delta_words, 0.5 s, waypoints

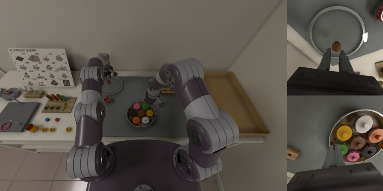R 51 686 404, -5 100 5, -71 0 -70, 4. L -291 682 645, -16 98 15, -68 0 -73, 26. Base. Head 0 55. Camera 789, 0 82 57, 100 0 0

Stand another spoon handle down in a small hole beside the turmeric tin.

R down 24 tipaway 0 open 2 B500500500
